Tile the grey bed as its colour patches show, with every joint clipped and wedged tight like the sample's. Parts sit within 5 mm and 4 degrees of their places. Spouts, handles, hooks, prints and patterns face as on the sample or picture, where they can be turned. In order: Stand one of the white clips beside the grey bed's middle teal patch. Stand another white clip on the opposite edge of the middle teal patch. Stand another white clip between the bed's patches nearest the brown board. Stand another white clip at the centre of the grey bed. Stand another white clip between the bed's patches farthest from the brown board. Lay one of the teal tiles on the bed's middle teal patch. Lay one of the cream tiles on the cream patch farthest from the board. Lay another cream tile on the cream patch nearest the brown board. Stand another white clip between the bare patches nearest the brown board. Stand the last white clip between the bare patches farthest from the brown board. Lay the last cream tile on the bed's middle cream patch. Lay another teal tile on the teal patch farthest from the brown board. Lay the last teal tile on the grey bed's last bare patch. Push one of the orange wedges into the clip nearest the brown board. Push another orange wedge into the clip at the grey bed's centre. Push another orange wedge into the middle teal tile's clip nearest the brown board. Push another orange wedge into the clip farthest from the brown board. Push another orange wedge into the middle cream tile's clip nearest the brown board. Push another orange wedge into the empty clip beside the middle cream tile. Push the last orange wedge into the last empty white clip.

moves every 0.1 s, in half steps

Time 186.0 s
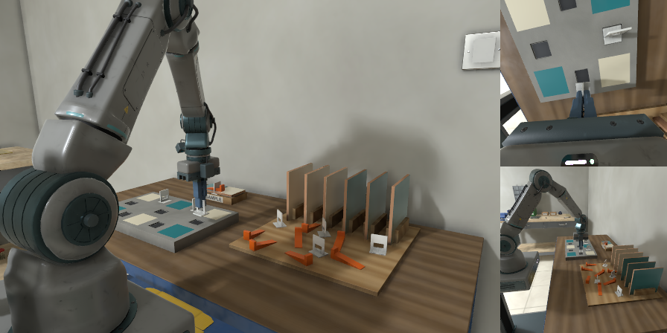C512 R463573476500600500566500575002e462457409

R479524518501486501500
R491518506500494500500
R499510501
hold
hold
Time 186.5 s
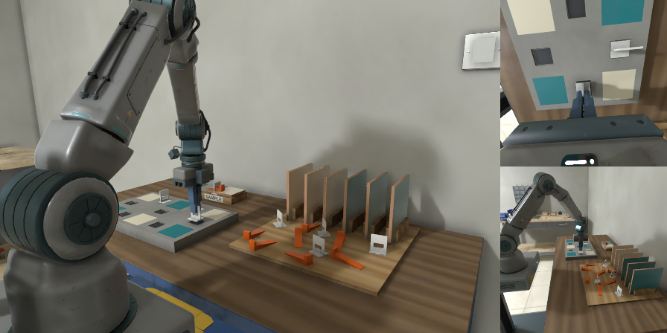C512 R460577479500600500561500579002e462460413

hold
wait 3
R501504499503500500500
R501510499
R501512501
R500510500
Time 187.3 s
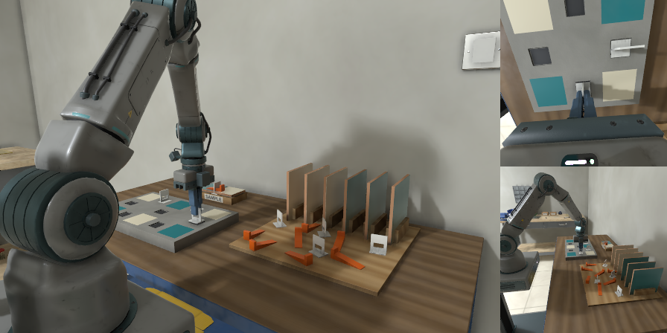C512 R460579479499600501561499579002e463460414

R500508500
R500506500
R500504500
hold
hold
hold
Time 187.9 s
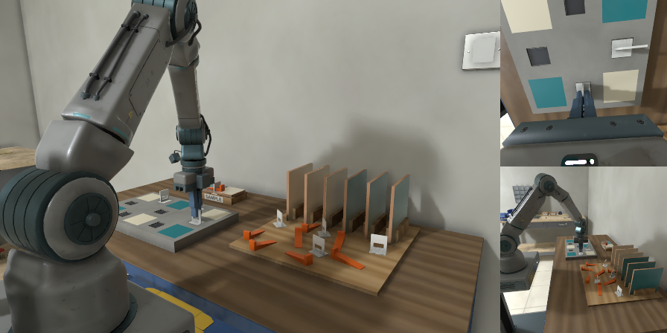C512 R460580479500600501561499579002e463461414

R500500500500498500516
hold
hold
hold
R500498500
R500488500
